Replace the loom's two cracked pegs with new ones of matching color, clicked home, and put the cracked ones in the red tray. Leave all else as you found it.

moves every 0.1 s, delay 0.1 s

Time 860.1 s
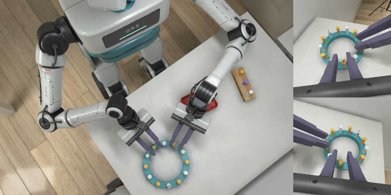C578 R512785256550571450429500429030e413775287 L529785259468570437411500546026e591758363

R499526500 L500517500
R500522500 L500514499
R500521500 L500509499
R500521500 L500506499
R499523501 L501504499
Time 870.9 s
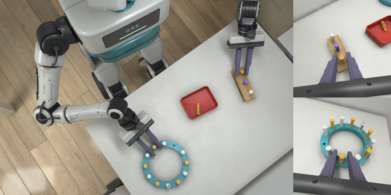C578 R513796256552568448429500430030e408778292 L600793333506571429400500492014e595709447

hold
hold
hold
L501494500
L501486500
L500475499
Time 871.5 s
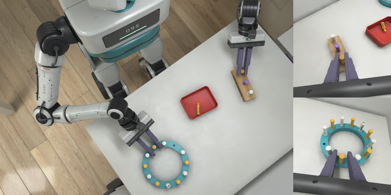C578 R513796256552568448429500430030e408778292 L600790333506571429400500492014e594707447

L498465497
L489464488500502500500
L478471476500505500500
L471484467500507500500
L466495463500508501500
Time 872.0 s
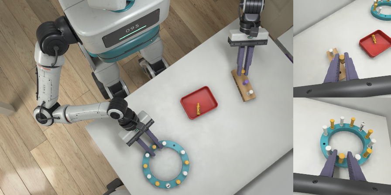C578 R513796256552568448429500430030e408778292 L591774324502571430400500498014e596710445

L464500461499508501500
L464501461499508500500
L464501461499508500500
L464501461500508500500
L464501461500508500500e505540442
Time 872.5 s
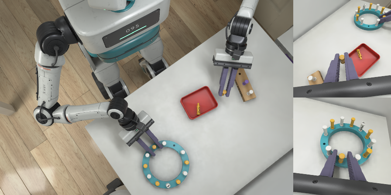C578 R513796256552568448429500430030e408778292 L572775304490571430401500514014e607740419

L464501461500508500500
L463500462500509500500
L463501462500509500500
L464501462499508500500
L464501462499508501500
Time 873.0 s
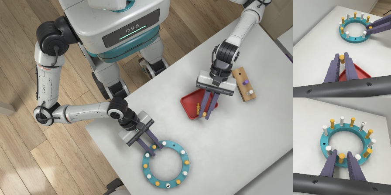C578 R513796256552568448429500430030e408778292 L552775283479571432404500529014e604753388

L464500462500508501500
L464500462500508500500
L465502463499508500500
L467505466499507500500
L477515475500505500500
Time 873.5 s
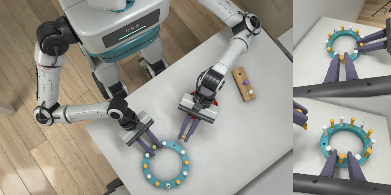C578 R513796256552568448429500430030e408778292 L532776263469571437410500544014e593755363

L487525485500503501500
L496527494
L500522499
L501515500
L501511499
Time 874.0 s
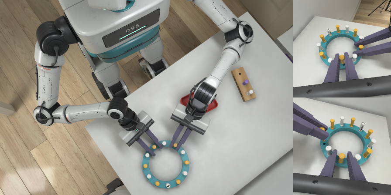C578 R513796256552568448429500430030e408778292 L529787259467570437411499546014e589761363

L501506499
hold
hold
L500501500
L500502501
L500504500
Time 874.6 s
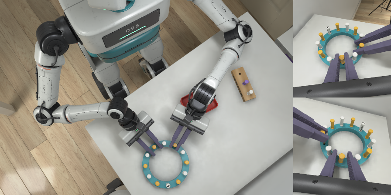C578 R513796256552568448429500430030e408778292 L529789259467570437411499546014e589761363

L500505499
L500506499
L500506500
L501509500
L501513500
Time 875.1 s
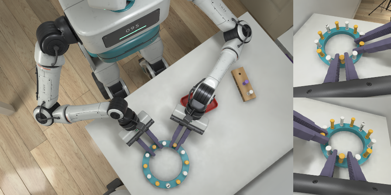C578 R513796256552568448429500430030e408778292 L529791259467570437411499546014e589762364

L501517500501500501500
L501519501
L501519502
hold
hold
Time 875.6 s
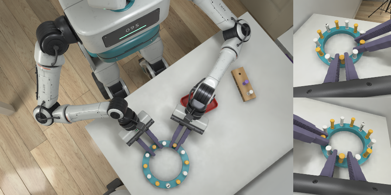C578 R513796256552568448429500430030e408778292 L529793259465568435411499546014e589764366

L501510501
L501506501
L501502500
L500499500
hold
hold
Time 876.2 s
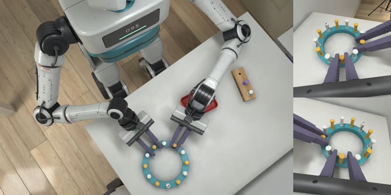C578 R513796256552568448429501430030e408778292 L529793259466570437411498546014e589763365

L500498500500500500512
hold
hold
hold
hold
hold
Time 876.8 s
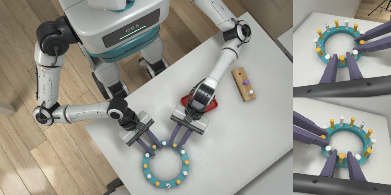C578 R513796256552568448429501430030e408778292 L529792259466570437411498546026e589763365

R497509502 L501499499
R497503502 L500493499
R497489502 L500482498
R499471501 L501470497500499500500
R503461494500497501500 L504471485500495499500
R507467484500492501500 L508485466500489499500
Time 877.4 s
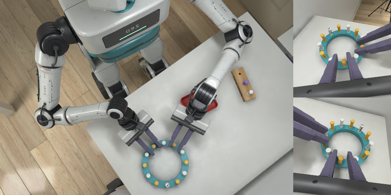C578 R512788256550570450429500429030e413774287 L529783258467570437410498544026e589758360

R510480472500488500500 L511496453500485499503
R513492464501484500500 L513501449500484499500
R515499460500482500497 L513503451500484499500
R515502458500481499500 L512503456500485499500
R514502460500482499500 L510502465499488499500
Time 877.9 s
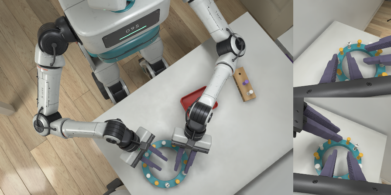C578 R519781239561571466451500413030e413765279 L535781233486571431402499519029e575753343

R513502463499483499500 L507502476499492499500
R511503470499487499500 L504502487499495500500
R508503480499491500500
R505501490499495500500
hold
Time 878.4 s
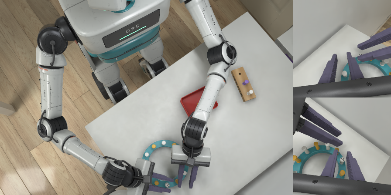C578 R525782223568571482474500403027e421760275 L538782224494571430400500508029e570751339

R500501499
hold
hold
hold
R499505501 L499505500
R498509501 L498511501500501500500
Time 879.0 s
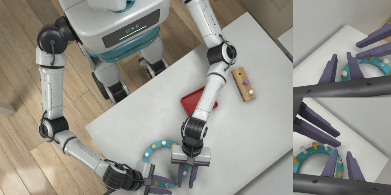C578 R525782223568571482475500403027e420760275 L538782224494571429400500508029e570751339

R498514501500501500500 L498515501
R499516501 L500516501
R499516500 L502519501
R499515499 L503525503
R501513498 L505532505
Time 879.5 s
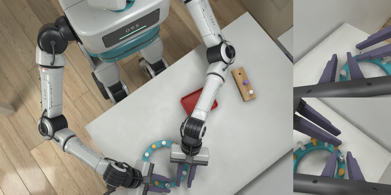C578 R524790223568570481474500404027e419763277 L537787224492568427400499510029e571755341

R502511498 L506537506
R502508497
R501507496 L506538505
hold
hold
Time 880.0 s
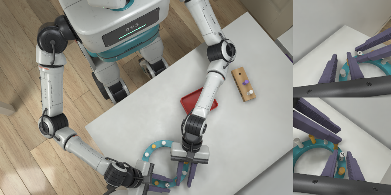C578 R524793223568570481474499404027e419764278 L537787224491565424401497510029e572757343

R501502498501500500473
hold
hold
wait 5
R502504496
R502505495
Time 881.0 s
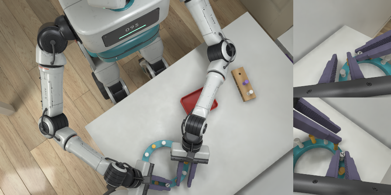C578 R524793223569570481474500404014e419764278 L537787224490565424401497510029e572757343

hold
hold
R501501497
R500497498
R500493498
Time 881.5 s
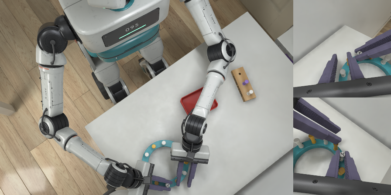C578 R524793223568571481474500404014e419764278 L537787224490565424401497510029e572757343

R501488498
R501486498
R501490498
hold
hold
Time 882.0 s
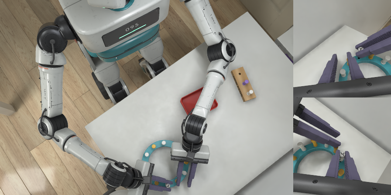C578 R524787223569570481474500404014e419762277 L537787224490565424401497510029e572757343

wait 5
R501504498
hold
hold
hold
L506531505
L506522505
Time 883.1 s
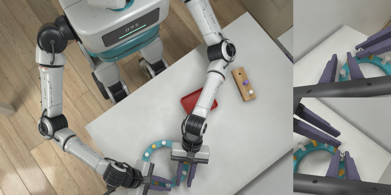C578 R524788223569570481474500404014e419762277 L537787225490565425401497510029e572757343

L505504504
R500501498 L506486505506499497500
R500494499 L514476514503496498500
R500485501 L524476529501492499500
R503475507500500501500 L532489539501489499500
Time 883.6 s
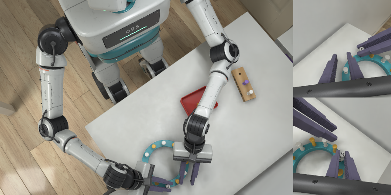C578 R524786222569570481474500404014e420761276 L542780230496570429400499505029e577753345

R506470514 L535499542501488499500
R512478528500499502500 L536503543500488500500
R519491542501499503500 L537503544500488500500
R522500548501499504500e515506502 L537503544501488500500
R521503548501499504500e518507503 L537503544501488500500
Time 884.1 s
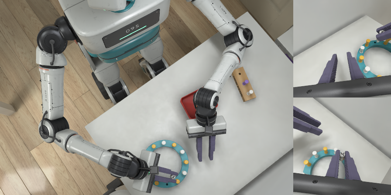C578 R531776237566573482474500403014e424759274 L561779253512570430401500483029e591757363

R521504549502499503500 L537503545500488500500
R522504549501500503500 L537503545500488500500
R522504549501500503500 L537503545501488500500
R521503548501499504500 L536502544501488500497
R521503548501498504500 L536503544501488500500
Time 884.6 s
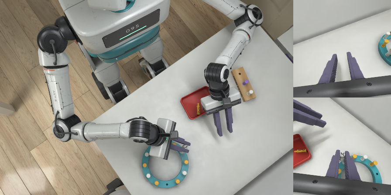C578 R543778264561577484475500403014e437761276 L581780277527571434408500462029e601757384

R521503548501499503500 L536503545500488500500
R521503548501499503500 L536503545500488500500e511485545
R521503549501499503500 L535502544501488500500
R521504549501499503500 L533502541501489500500
R521505547502500503500 L530502537500490500500
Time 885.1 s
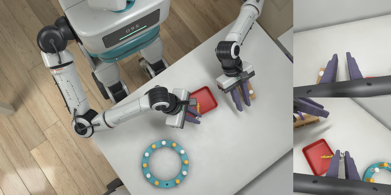C578 R554779290556581486477499403014e455761282 L600781302541571442418500442026e606749408

R519512541501500503500e530504519 L522502528500493500500
R515521534501499502500 L513501517501495500500
R508529520501499501500 L506500507
R502531506
R500524500500500500500 L501501500
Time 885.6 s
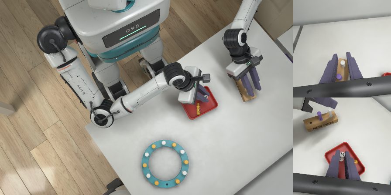C578 R562789308553584488477500403014e463766289 L608782312546571447424500435026e606744417

R500515500500500500512 L500501500
R500507500
hold
R499502500
hold
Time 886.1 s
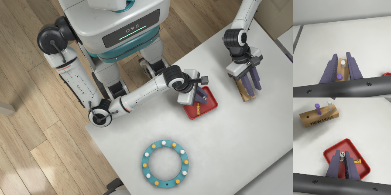C578 R562795308553584488477500403024e462768290 L608782312546571447424500435026e606744417

hold
hold
hold
hold
hold
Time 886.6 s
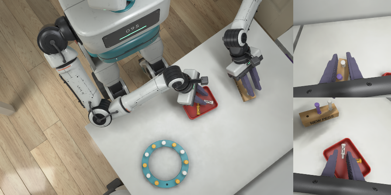C578 R562795308553584488477500403026e462768290 L608782312546571447424500435026e606744417

R500499501
R500497502 L500500501
R500497502
hold
hold
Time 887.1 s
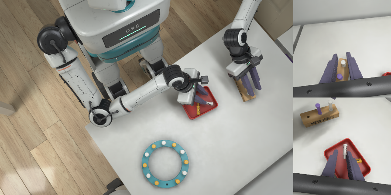C578 R561794308553584488477500403026e462767290 L608782312546571447424500435026e606744417

R500499500 L500501500
R500493500 L500504500
R499485499 L500509500
R497474496500501500500 L500512500
R492466490499502499500 L500514500
R482473476499503498500 L500516500
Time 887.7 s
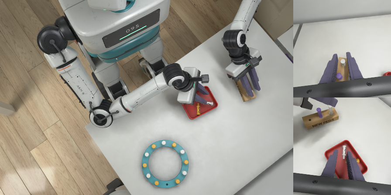C578 R561786307553584487476500403026e464763287 L608786313546571447424500435026e606745418

R473487462499505498500e472501485 L500515500
R469496456499506498500e463506486 L500513500
R468500456499506497500e459506487 L500510500499500500474
R468502456498506497500e457505489 L500506500
R468502455498506497500e458504492
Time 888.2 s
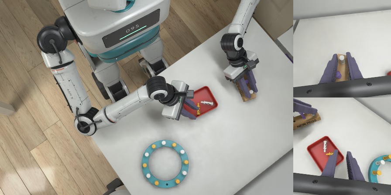C578 R545780286556580480467499406026e444765280 L608793313546571446424499435026e605747419

R469501455499506497500
R468501456499506497500
R468501456498506498500
R468502456498506498503
R468501455499506497500
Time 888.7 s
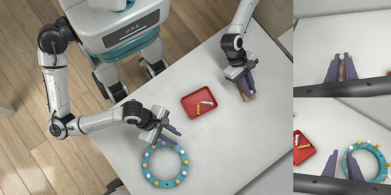C578 R528781262557577471457499410026e421765278 L609793313546571446424499435014e605747419

R468501456499506497500
R468501456498506497500
R468501456498506497500
R470501458499506497500
R473501463499506498500
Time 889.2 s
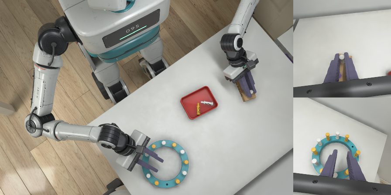C578 R510781237558572463447500415029e403762280 L609793312546571446424499435014e605747419

R480501473499504499500
R488500483499502499500
R495500492
hold
hold
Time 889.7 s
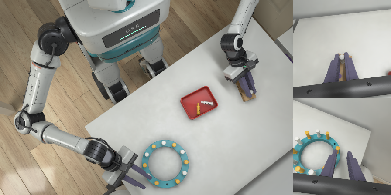C578 R503781227558571460443500418029e399761281 L609793312546571446424500435014e605747419

hold
hold
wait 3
R500505501 L500494500
R501511501 L500485500
R500514500 L500471500
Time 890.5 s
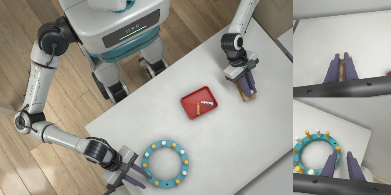C578 R503784227558571460443500418029e399762282 L609790312546571446424499435014e605746419

R500514499 L497461497501501500500
R499513499 L486464485501504500500
R498512500 L474474472500507500500e502512462
R497513500 L467487463500508500500e499517454
L463497459500509500500e495519452
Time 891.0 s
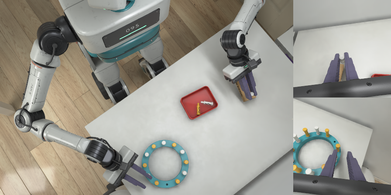C578 R503787227560569459443500418029e397763284 L599774302541571443419500442014e606749403

R498513501 L462501458499510500500e491517454
L462501458499511500500e489513457
L461501458500511500500e487509457
L461501458500511500500
L462501458499510500500
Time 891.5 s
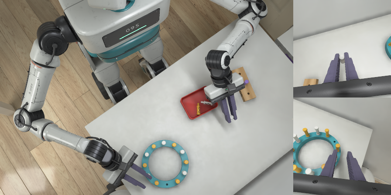C578 R503787227560569459443500418029e397763284 L577775280529571436409500459014e600755378

L462501458499510501500
L462501459500510501500
L461500459500511500500
L461500459499511500500
L462501459499511500500
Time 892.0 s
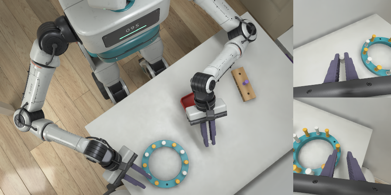C578 R503787227560569459443500418029e397763284 L556775257516571431403500477014e589756358

L462501459499510501500
L462501459499510501500
L462501459499510500500
L462500459500511500500
L462501459500511501500
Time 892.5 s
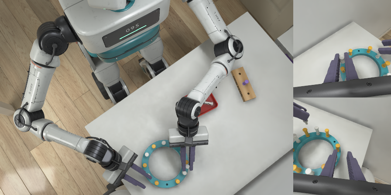C578 R503787227560569459443500418029e397763284 L535775235502571429400500496014e574751341

L464503461499510501500
L473514470499507501500
L483525481499504500500
L493527490499502500500
L498524497500501501500
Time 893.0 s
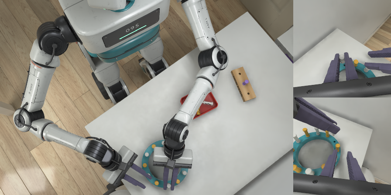C578 R503787227560569459443501418029e397763284 L522783222494570429400500508014e561750334

L501518500
L502513499
L501508499
hold
hold
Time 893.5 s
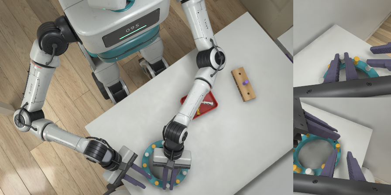C578 R503787227560569459443501418029e397763284 L522789222493570429400499508014e561753335

hold
hold
hold
L501501498
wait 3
L500502499
L499503499
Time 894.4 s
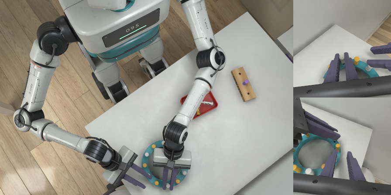C578 R503787227560569459443501418029e397763284 L522789221493570429400499508014e561753335

L499504499
L500505499
L501506500
L501507500
L500509499
